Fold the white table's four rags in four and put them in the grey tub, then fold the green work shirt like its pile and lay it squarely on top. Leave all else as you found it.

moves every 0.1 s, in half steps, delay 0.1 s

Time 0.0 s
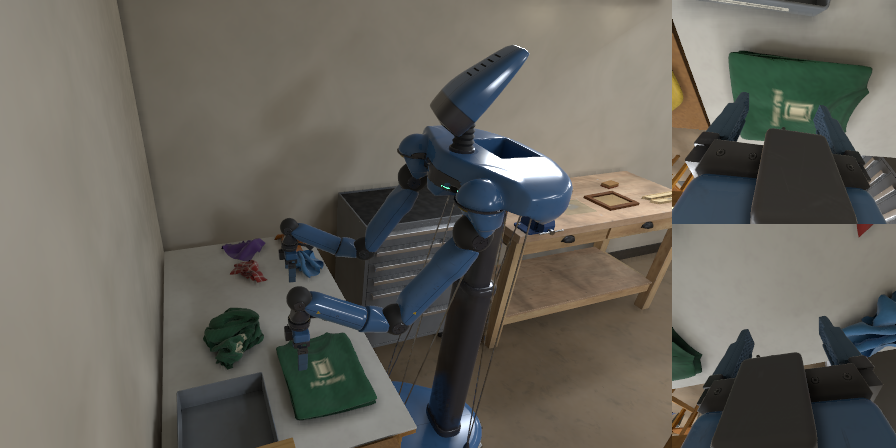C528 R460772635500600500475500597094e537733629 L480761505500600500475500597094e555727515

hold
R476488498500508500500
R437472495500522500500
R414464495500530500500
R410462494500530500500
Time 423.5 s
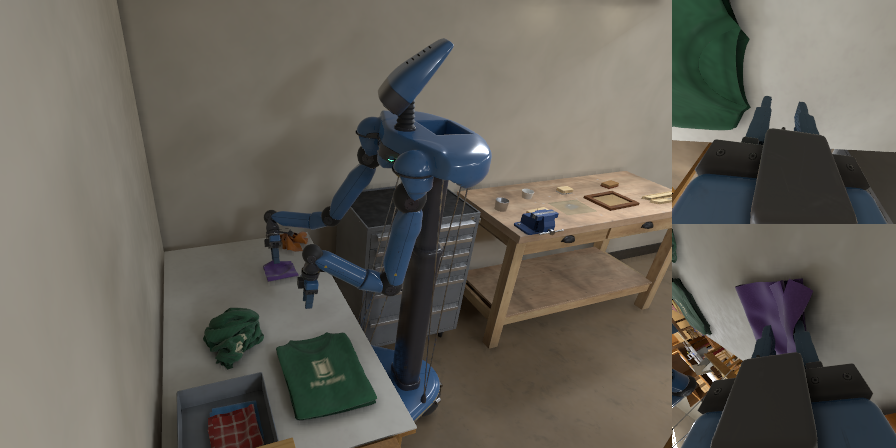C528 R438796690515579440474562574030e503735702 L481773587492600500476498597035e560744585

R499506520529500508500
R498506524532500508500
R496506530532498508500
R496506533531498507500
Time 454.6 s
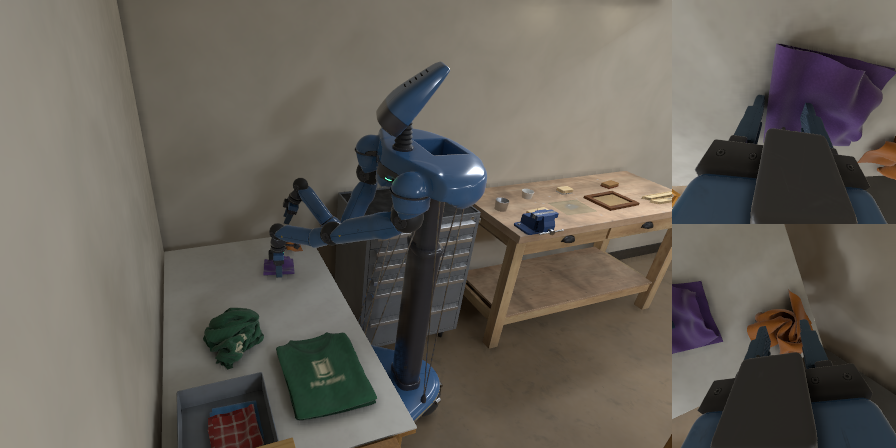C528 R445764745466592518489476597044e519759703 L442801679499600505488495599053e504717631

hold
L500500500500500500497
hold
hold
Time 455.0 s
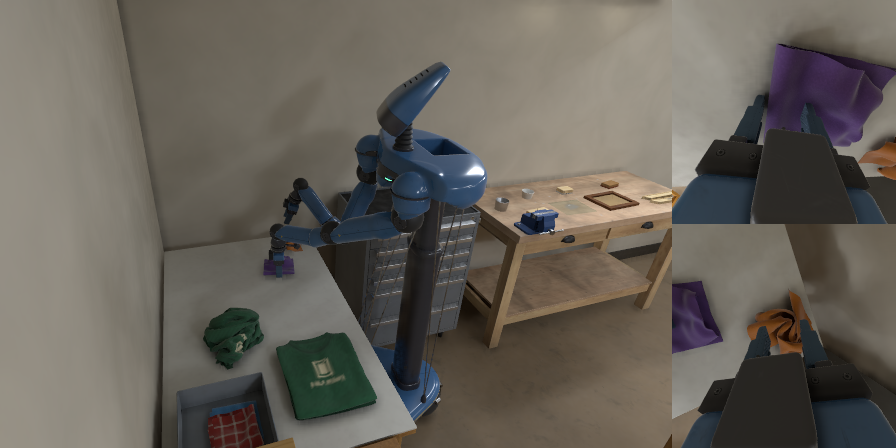C528 R445764745466592518489476597044e519759703 L442801679499600505488495599053e504717632

hold
L500498500500500500497
hold
L500500500500500500497
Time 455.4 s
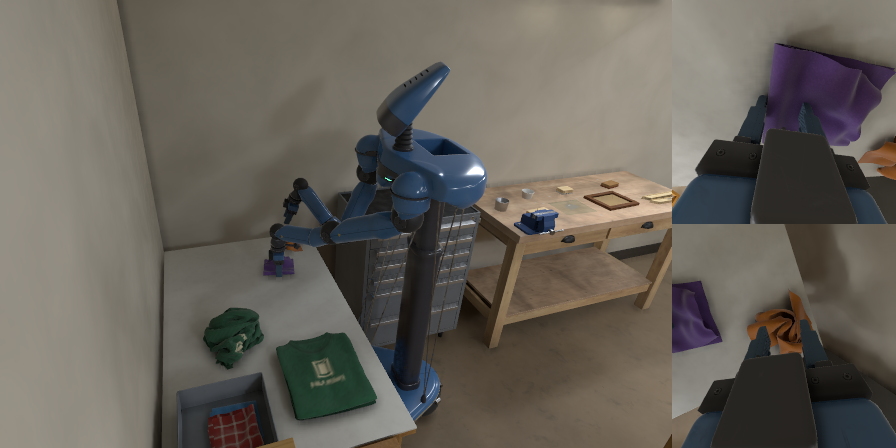C528 R445764745466592518489476597044e519759703 L442801679499600505488495599047e504717632

L501504498
L500506500500500500497
L502508501
L503508500498500499497
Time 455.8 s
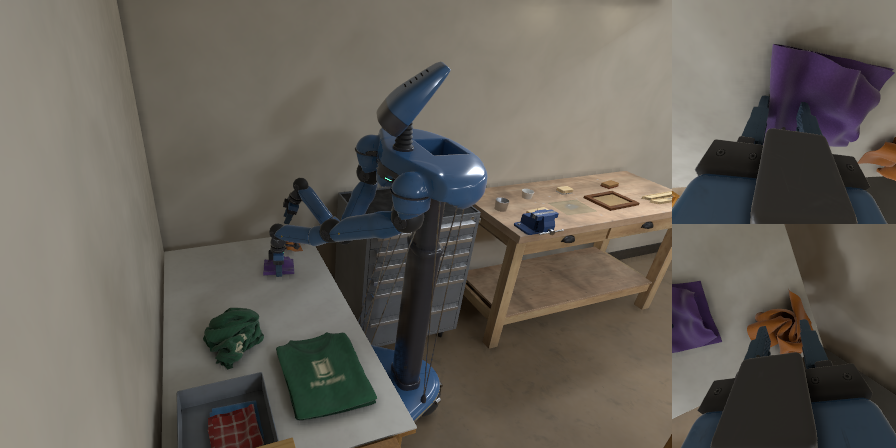C528 R445764745466592519489476597044e519759703 L442801679499600505488495599041e503715632

hold
L503508497498500499497
hold
L502506494498500499497
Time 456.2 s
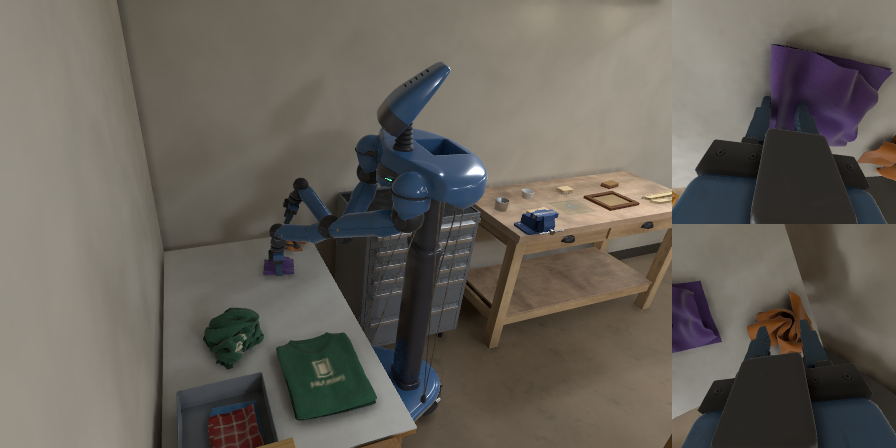C528 R445764745466592518489476597044e519759703 L442801680499600505488495599035e502711633

hold
L504508495498500499497
hold
L504510495498500499497
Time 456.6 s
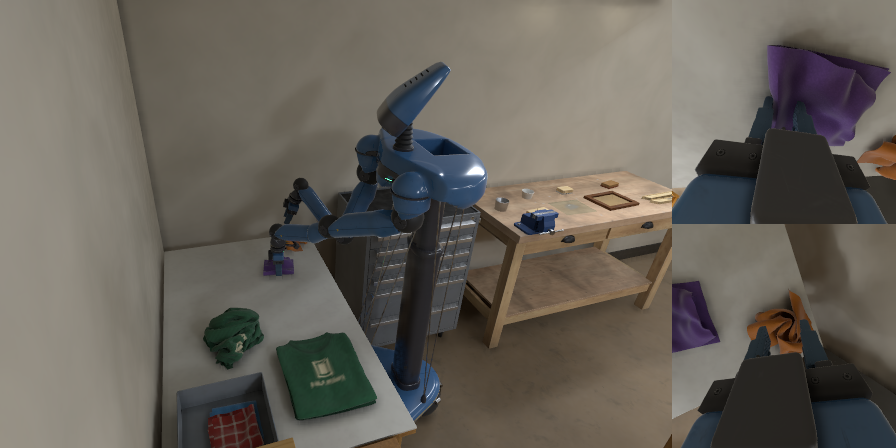C528 R445764745466592518489476597044e519759703 L442801679499600505488494599030e502710633

hold
L505510494497500500497
hold
L504508495498500499497
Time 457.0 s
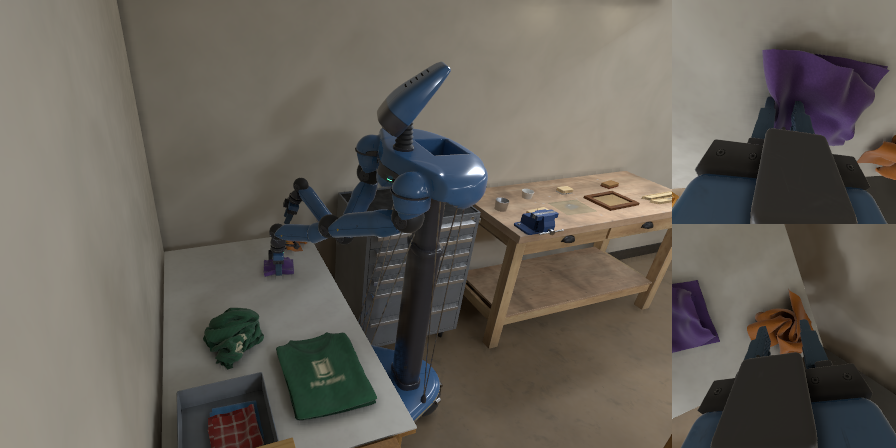C528 R445764745466592518489476597044e519759703 L442801680499600505488495599026e502710633

hold
L505510494498500499497
hold
L505510494498500499497
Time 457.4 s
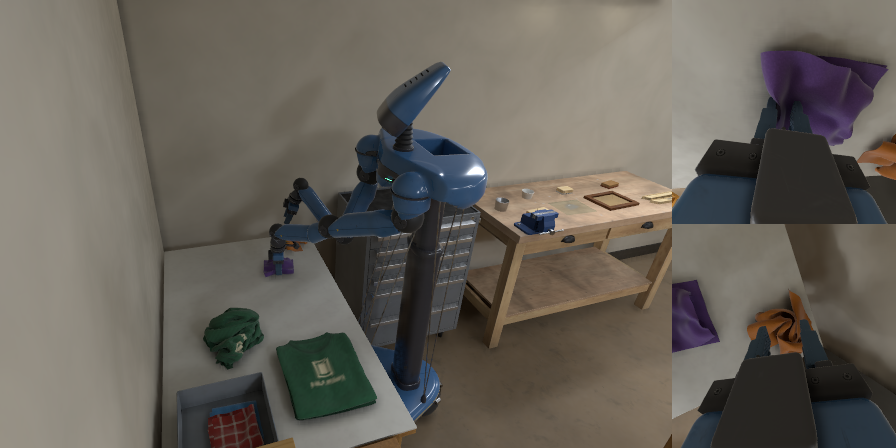C528 R445764745466592518489476597044e519759703 L442801680499600506489494599022e502710633

hold
L505508494498500499497
hold
L504510495497500500497
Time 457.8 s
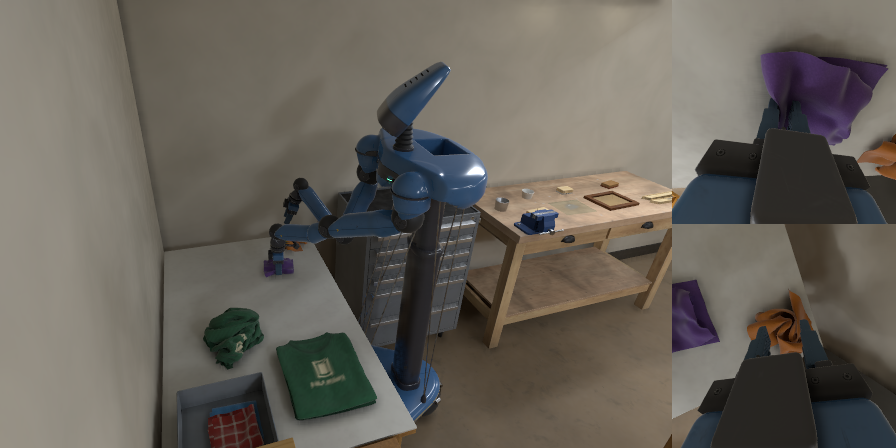C528 R445764745466592518489476597044e519759703 L442801679499600506489494599018e502711633

hold
L507508495498500499497
hold
L505508497498500499497
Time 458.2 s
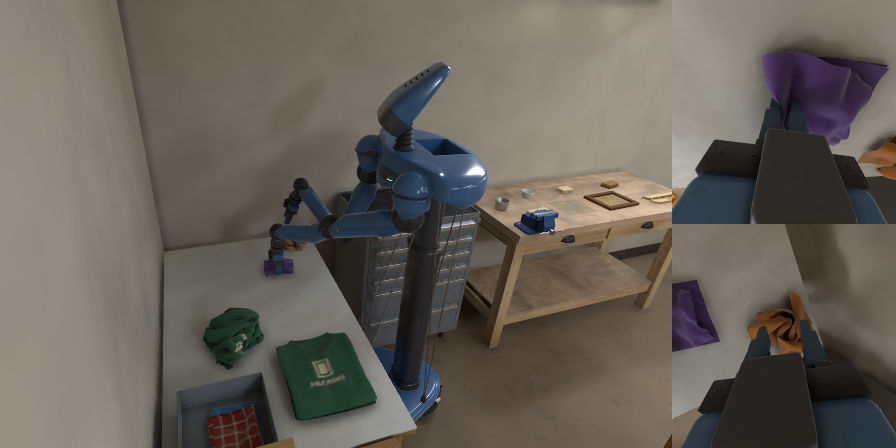C528 R445764745466592518489476597044e519759703 L442801679499600505489495599015e502711633

hold
L505508497498500499497
hold
L505508497498500499497
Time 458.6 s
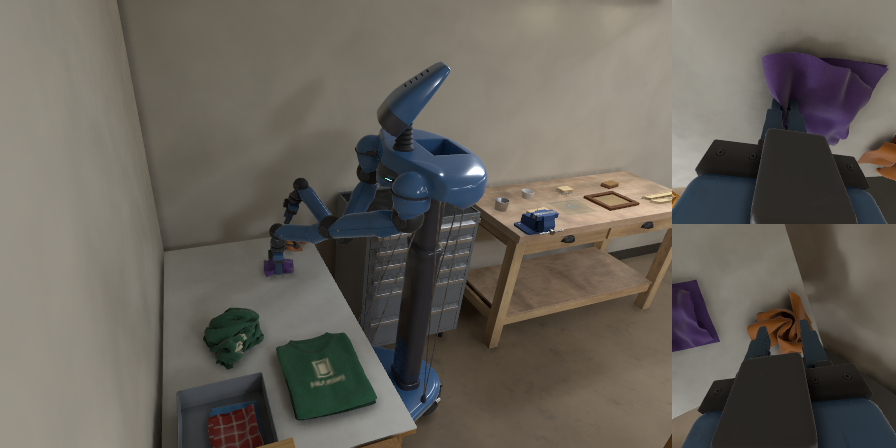C528 R445764745466592519489476597044e519759703 L442801679499600505488495599011e502711633

hold
L505508497498500499497
hold
hold
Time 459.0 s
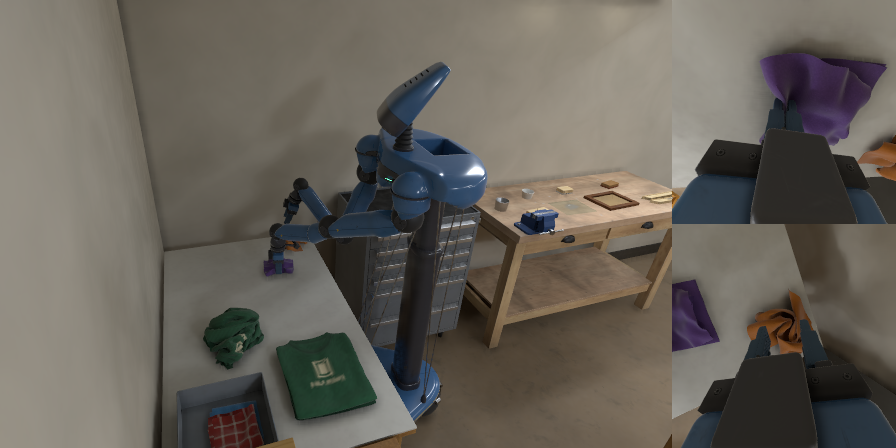C528 R445764745466592518489476597044e519759703 L442801679498600505488495599006e502711633

hold
L507508498
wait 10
L501488498e514536489
L504476498e525560482
L504468495e522550482
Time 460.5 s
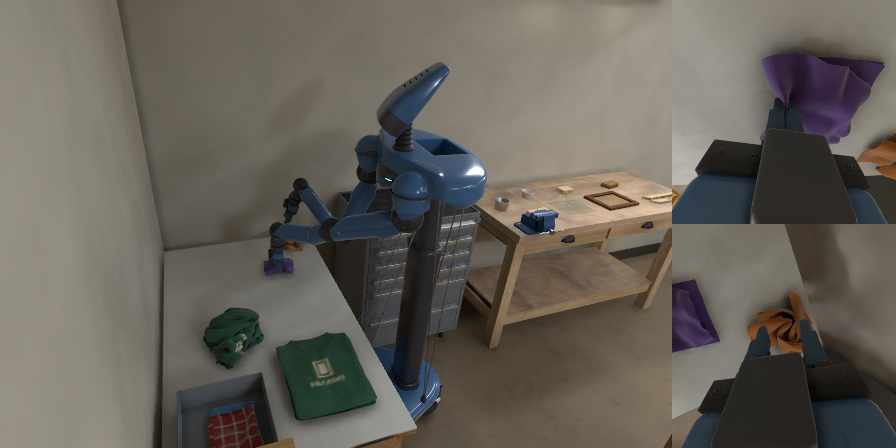C528 R445764745466592518489476597044e519760703 L442799679499600504488496599006e503714633

L504464495
L503462497
L503466497
L501478498
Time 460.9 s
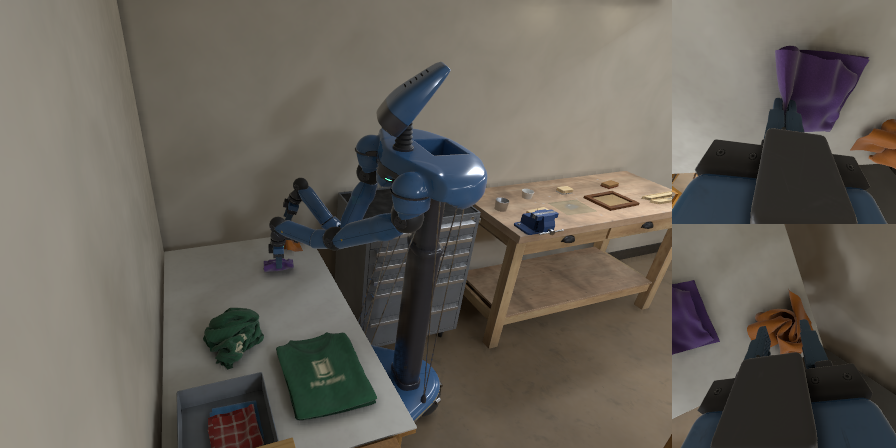C528 R445764745466592518489476597044e519759703 L442791679499600504488496599006e507722630

hold
hold
hold
hold
L500496500
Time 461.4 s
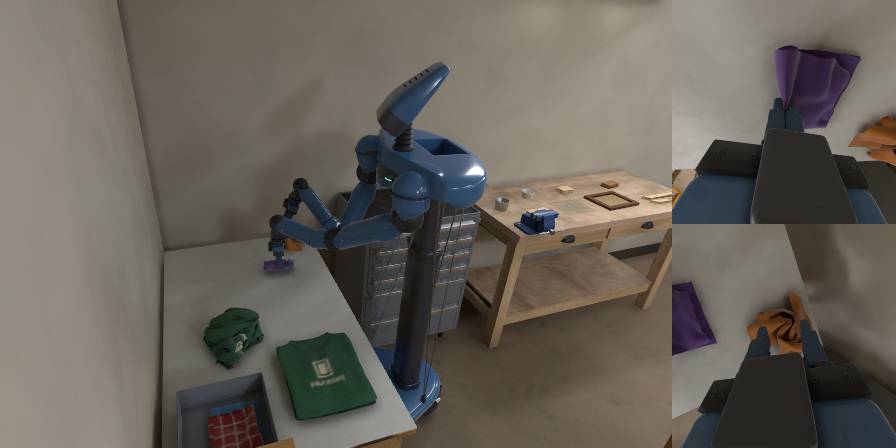C528 R445764745466592518489476597044e519759703 L442790679499600504488496599006e507723629

L500484500
L500472500
L501466498501500498500
L501464498
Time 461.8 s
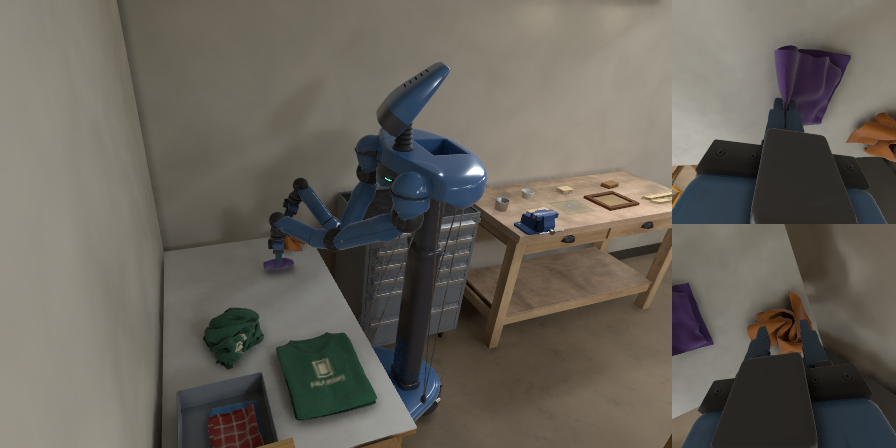C528 R445764745466592518489476597044e519759703 L442786679499600504488496599006e508723629

L500466500
L500468500500498500500
L500478500
hold
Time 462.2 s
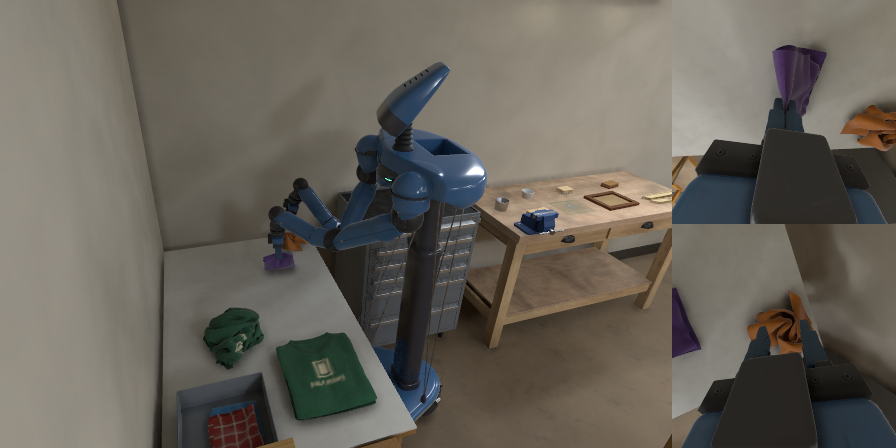C528 R445764745466592518489476597044e519759703 L442778678500600505488495599006e508724629

hold
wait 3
R500494500e501494498 L502494501e500494500
R500480500e501480498 L502480501e501482498
R500464500e500466500 L500464500e501466498
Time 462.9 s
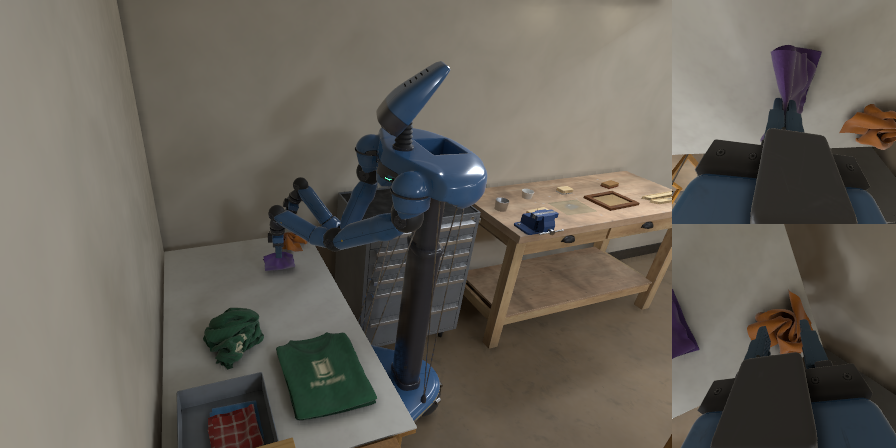C528 R445763745466592518489476597044e519759703 L442777679500600505487495599006e507723629

R501452498e497458500 L501452498e500460500
R501448498e496456502 L501448498e500458500
R501452498e497458500 L500452500e500458500
R500458500e500460500 L500458500e500460500
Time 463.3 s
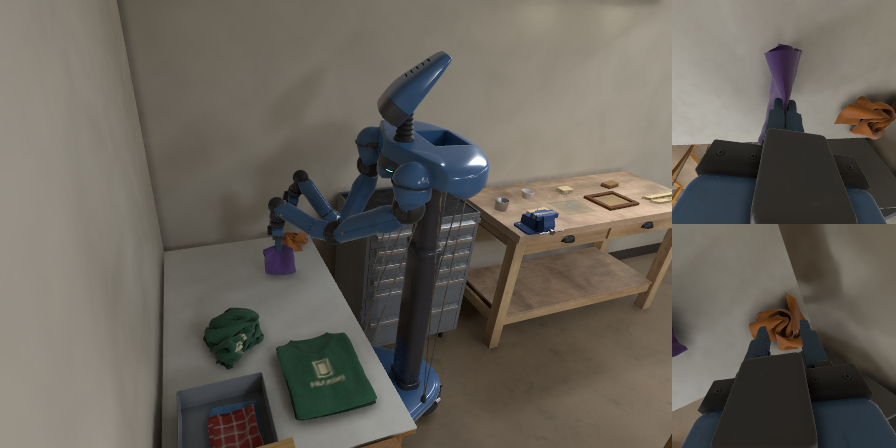C528 R445752745466592519489476596044e519750703 L443767678500600505488495599006e508715629

R500462500e501460498 L500462500e501462498
R502470501e507462495 L500472500e501462498
R502486501e508476496 L500486500e501474498
hold
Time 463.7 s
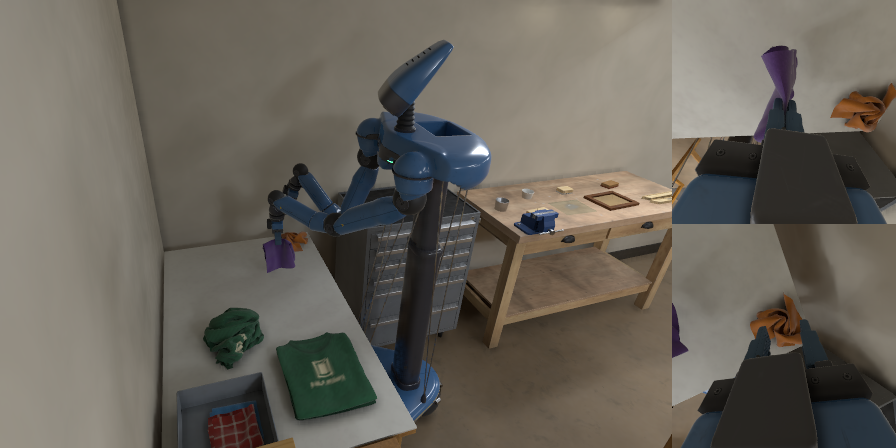C528 R445745745466592519489476596044e519742703 L442759679500600505488495599006e507706629

hold
hold
hold
hold
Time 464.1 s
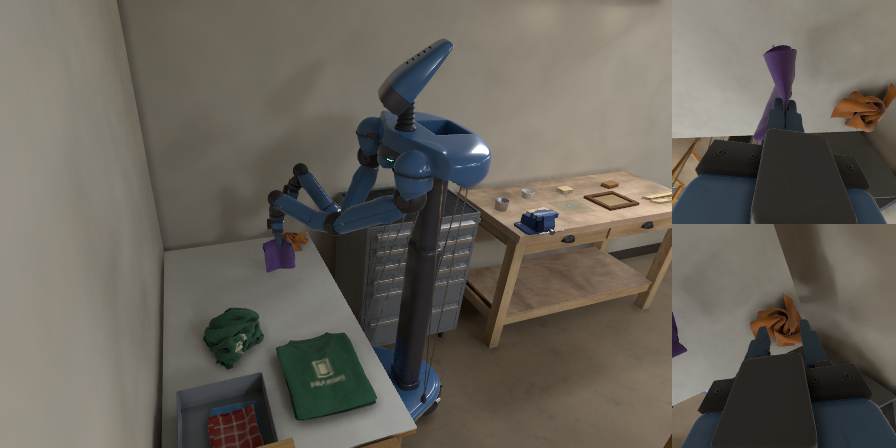C528 R445745745466592518489476597044e519741703 L442760678500600505488495599006e508705629

hold
hold
hold
hold
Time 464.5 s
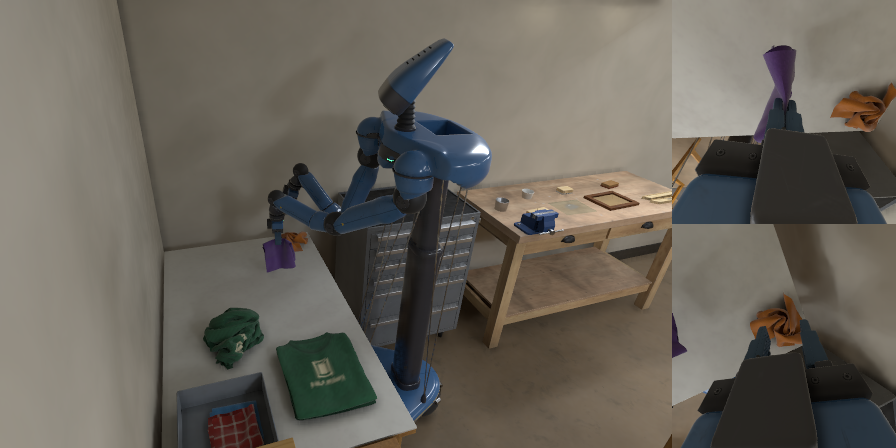C528 R445745745466592518489476597044e519741703 L442759678500600505488495599006e508705629

hold
hold
L502494463500498500500
L504488426498494499500
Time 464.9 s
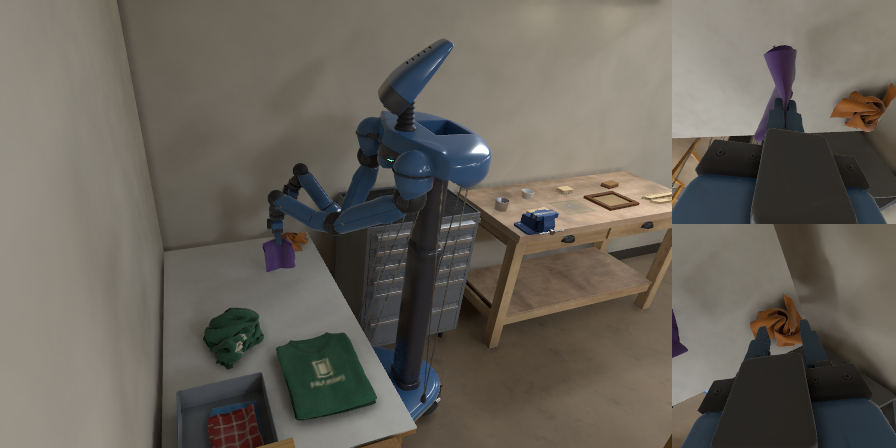C528 R445745745466592518489476597044e519741703 L442759678500600505487495599006e508705629

L503488410498494499500
L501486410497494500500
L499486412497492500500
L498484413497492503500
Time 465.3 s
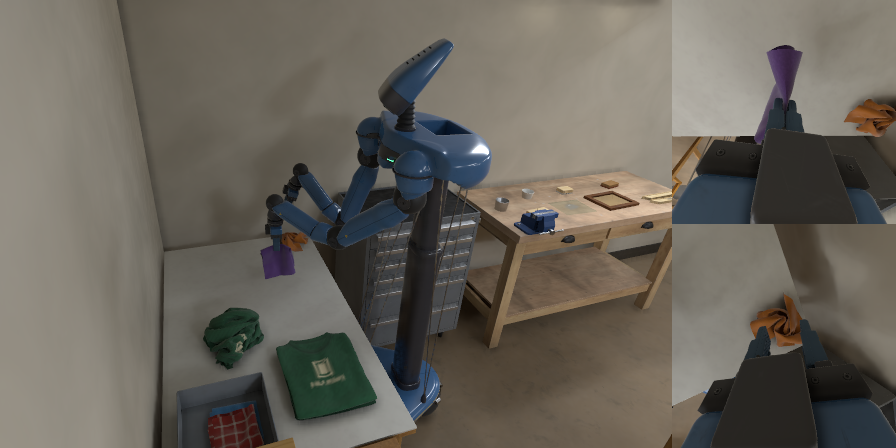C528 R445745745466592518489476597044e519741703 L443756658499600504482496598006e511715619

L495484417501494508500
L493484417503494513500
L492484414501492514500
L492482414501492514500
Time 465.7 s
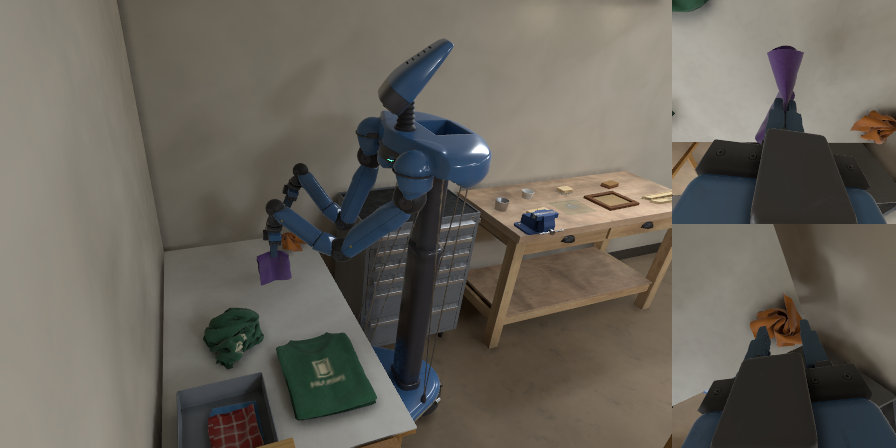C528 R445745745466592518489477597044e519741703 L441753640492600505478493597006e514723609

L488478416501494514500
L486476419501496514500
L486474419500496513500
L484474418500496510500
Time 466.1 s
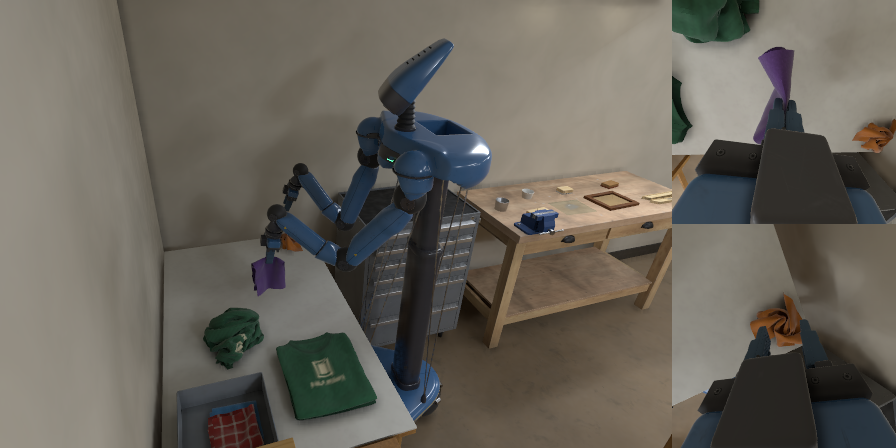C528 R445745745466592518489476597044e519741703 L439748621480598506475489596006e518728600

L483474417500496510500
L483474417497496510500
L483478417497494507500
L481482418496494502500
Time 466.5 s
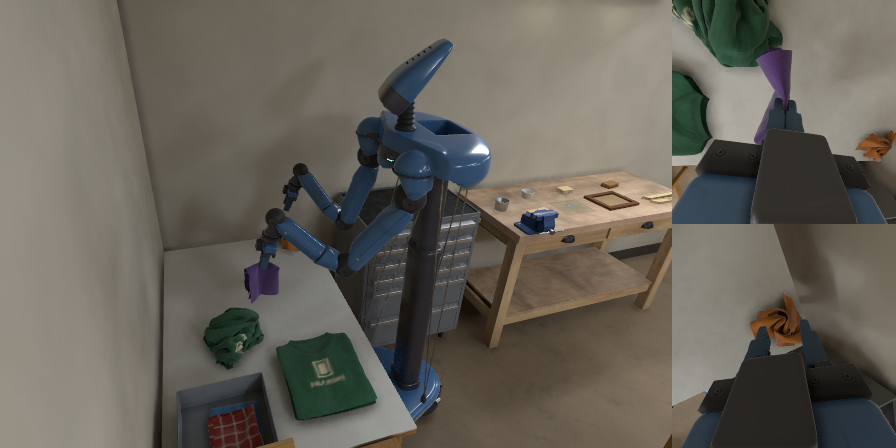C528 R445745745466592518489476597044e519741703 L435742603473596504473488595006e518729592

L481486418494496501500
L483492417494498501500
L483494417494498501500
L481494415496498499500
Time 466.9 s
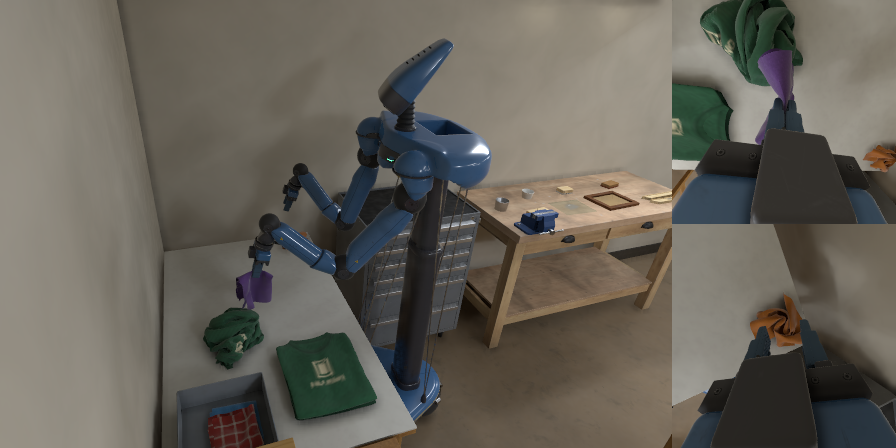C528 R445745745466592518489476597044e519741703 L431740584472596500470491595006e515727585

L481496415497498495500
L481496415496500492500
L481498415496500489500
L483498422497498487500
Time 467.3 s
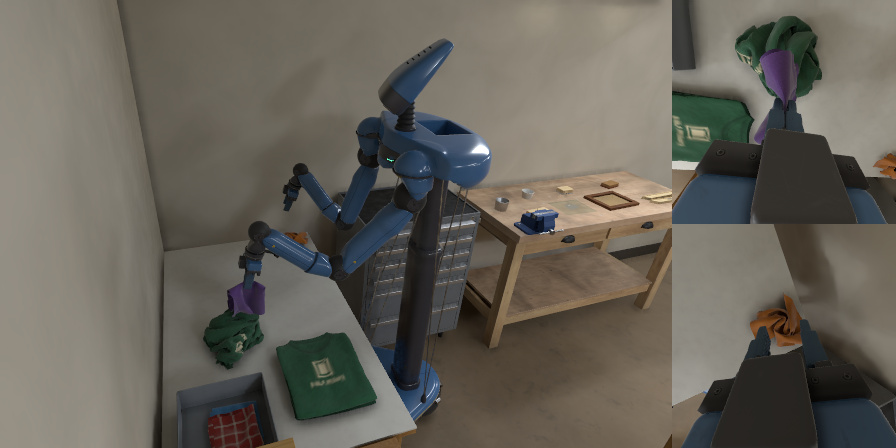C528 R445745745466592518489476597044e519741703 L427739565477597498470495595006e510723578

L489498453499498492500
L497498485500500497500
hold
hold
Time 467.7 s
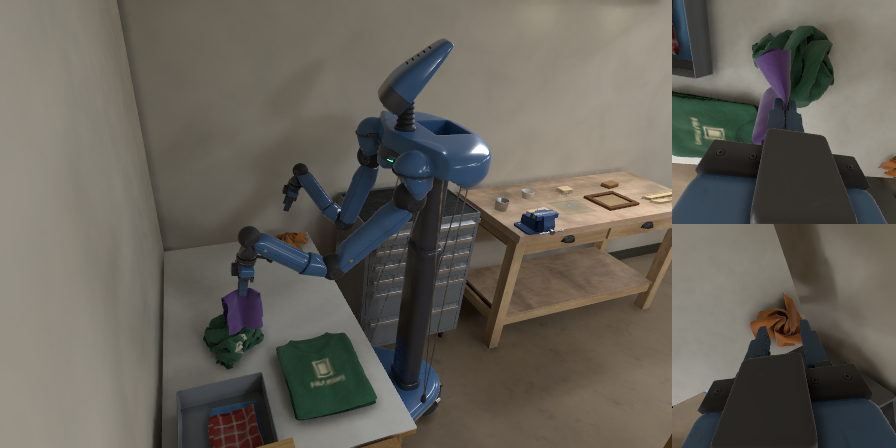C528 R445745745466592519489476596044e519741703 L425739557482598497469497595006e505718572

hold
hold
B500503500
B500511500
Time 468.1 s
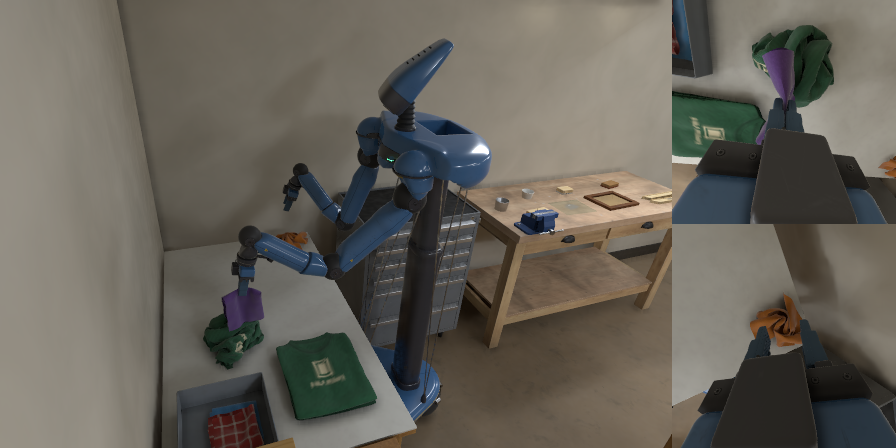C528 R445745745466592518489476597044e519741703 L425739557482598497469497595006e505718572

B500523500
B501534501
B501543501
B501550501
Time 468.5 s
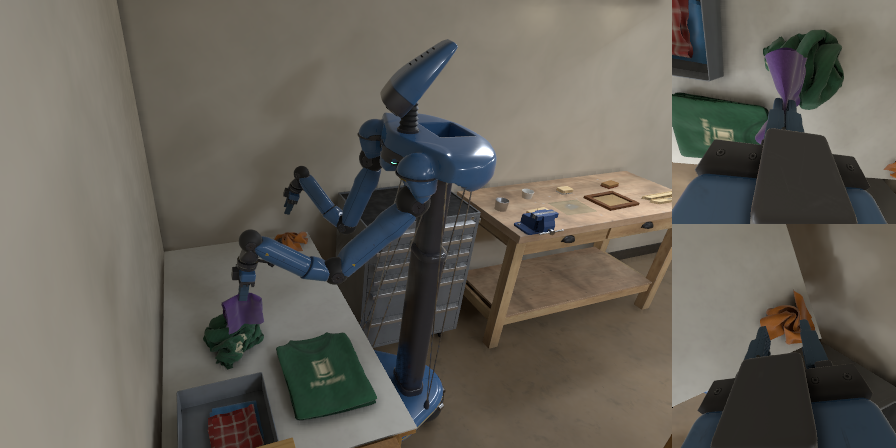C528 R447746735466592518488477597044e521741694 L427739547482598496469498595006e507718564

R501496493 B500556501
B501559501
B501560500
B501558500
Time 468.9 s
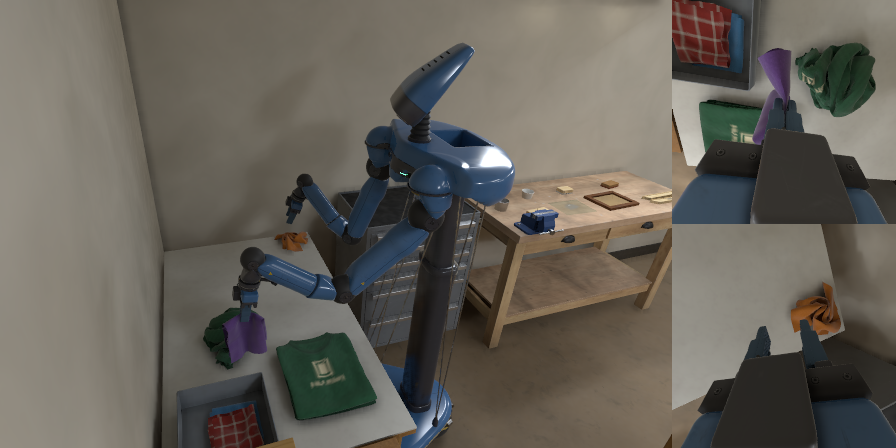C528 R453745708466592518488476596044e527741670 L434739521482598497469497595006e513718540

B500555501
B501550501
B501542501
B500533501
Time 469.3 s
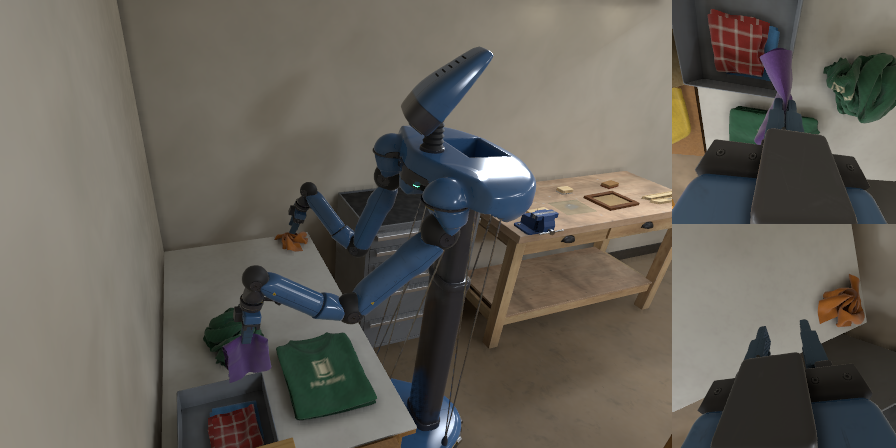C528 R458745685466592519488476596044e532741646 L439739497482598497469497595006e519718516

B500522500
B500511500
hold
hold
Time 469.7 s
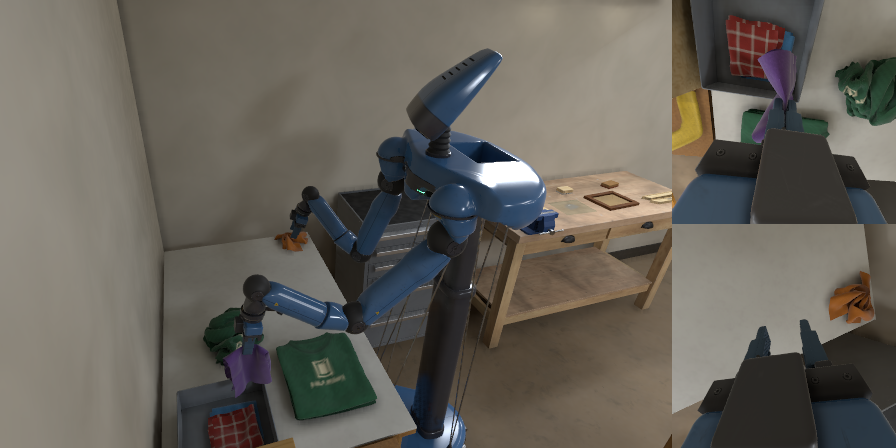C528 R460745676466592519488476596044e535741636 L441739489482598497468497595006e521718505

hold
hold
hold
hold
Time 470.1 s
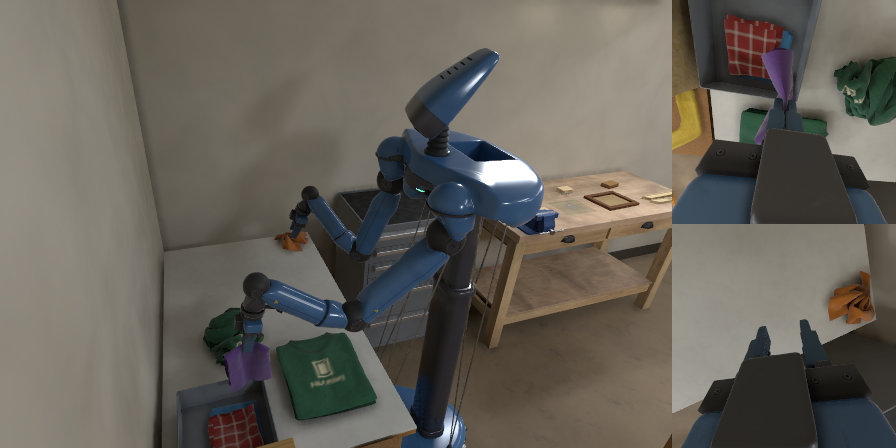C528 R460745678466592518488477596044e535741636 L441739490482598497468497595006e521718506

hold
hold
hold
hold
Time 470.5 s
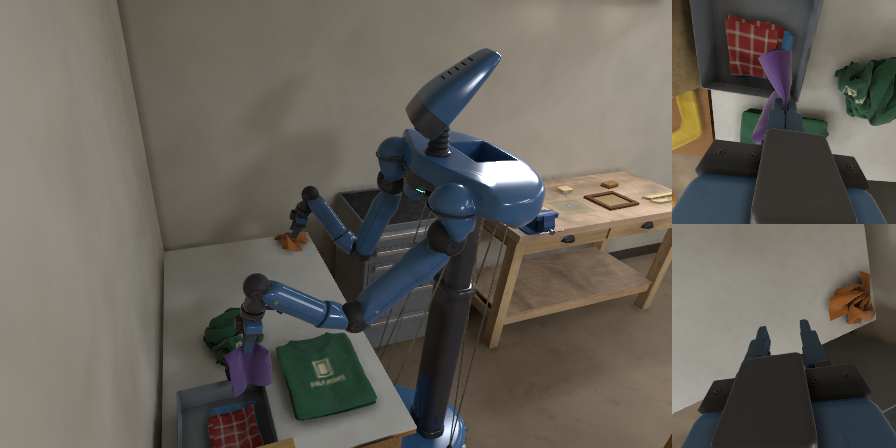C528 R460745677466592518488476596044e535741636 L441739490482598497468497595006e521718506

hold
hold
hold
hold
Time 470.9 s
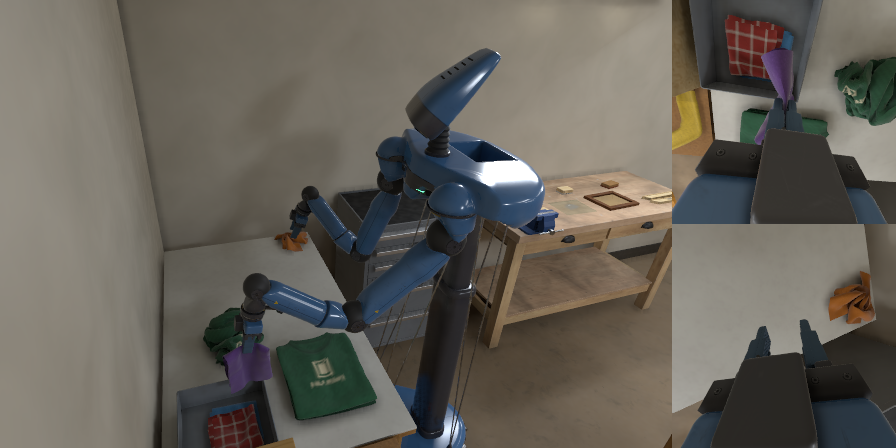C528 R460745677466592518488476596044e535741636 L441739490482598497468497595006e521718506

hold
hold
hold
hold
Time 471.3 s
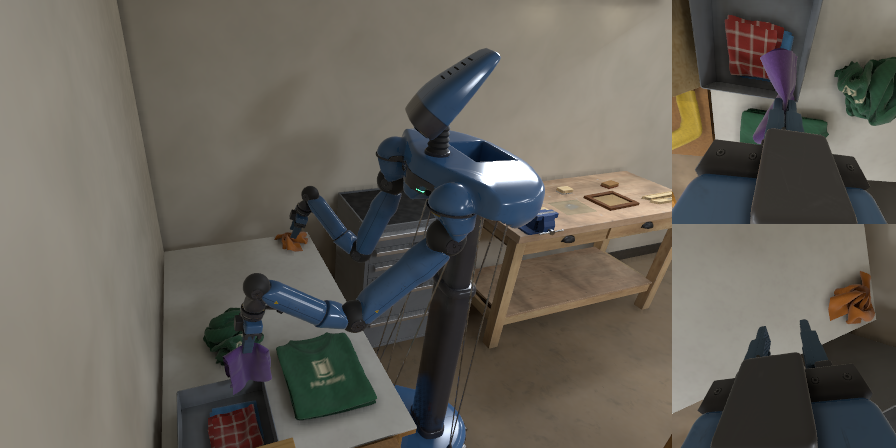C528 R460745678466592518488476596044e535741636 L441739490482598497468497595006e521718506

hold
hold
hold
hold
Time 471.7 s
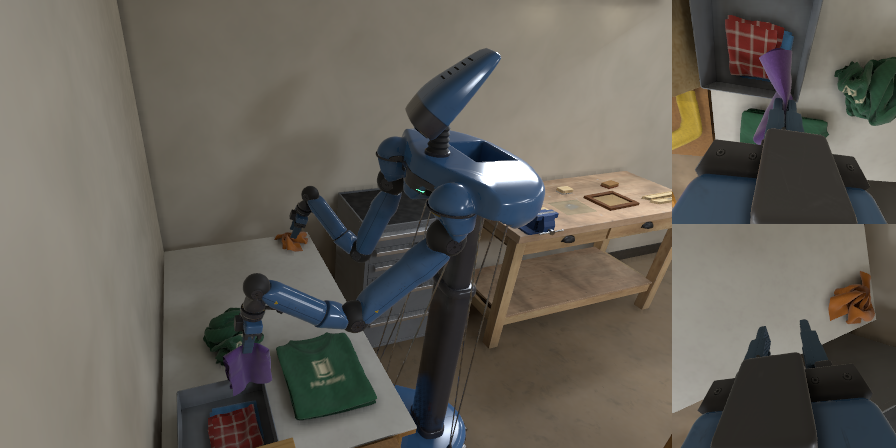C528 R460745677466592518488476596044e535741636 L441739490482598497468497595006e521718506

hold
hold
hold
hold
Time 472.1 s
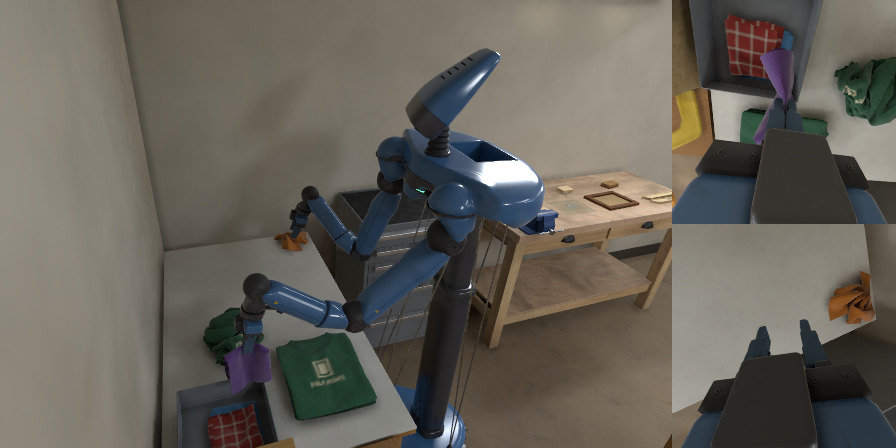C528 R460745677466592518488476596044e535741636 L441739490482598497468497595006e521718506

hold
hold
hold
hold
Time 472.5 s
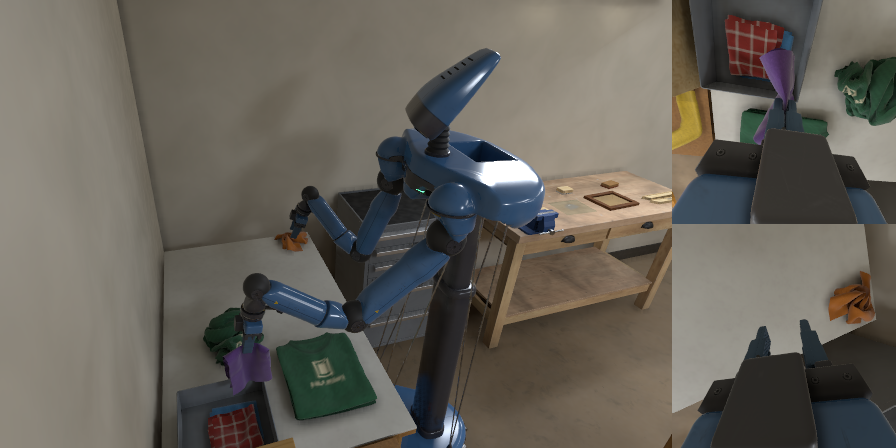C528 R460745677466592518488476596044e535741636 L441739490482598497468497595006e521718506

hold
hold
hold
hold
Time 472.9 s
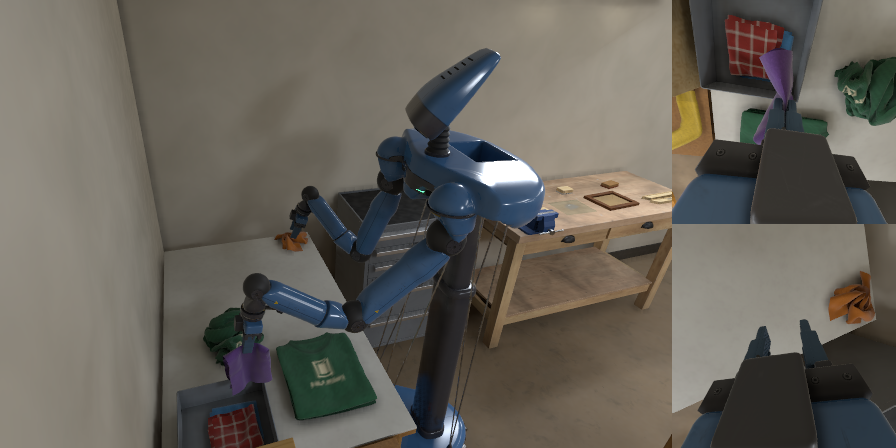C528 R460745677466592518488476596044e535741636 L441739490482598497468497595006e521718506

hold
hold
hold
hold
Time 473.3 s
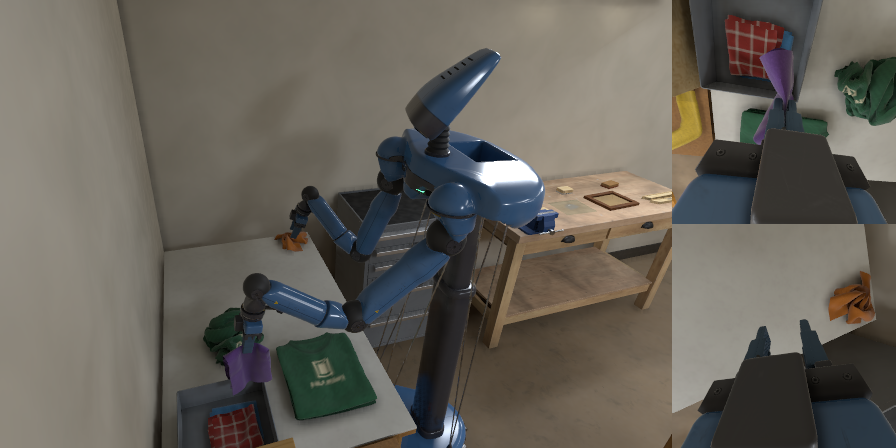C528 R460745677466592518488476596044e535741636 L441739490482598497468497595006e521718506

hold
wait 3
L484504495501500493500
L466510491503500487500
L460510489503500484500
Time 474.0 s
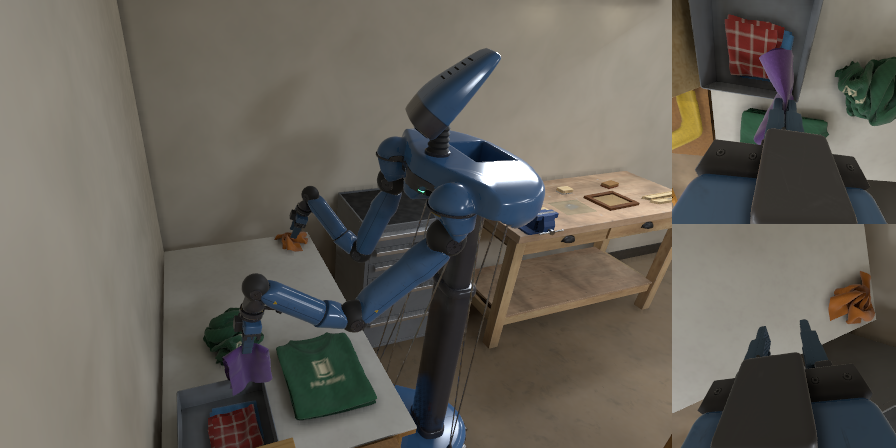C528 R460745677466592518488476596044e535741636 L440740489484599497468498595006e520716505

L460510489503500484500
L462510490501500486500
L466508491502500488500
L481504495501500493500
